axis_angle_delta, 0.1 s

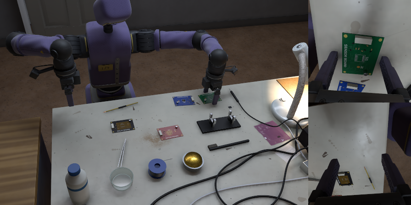R 400 -171 101, 0 0 -100, -100 1 0, 68. L 400 360 12, 0 1 -100, 100 6 0, 68. Camera 1189 -106 723, -73 21 -65, 25 97 4

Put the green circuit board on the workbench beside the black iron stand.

right position: 0.0 0.0 0.0
left position: -0.1 -0.1 -0.3; rotation: -0.08 0.04 1.00 0.5; gripper: 6.2
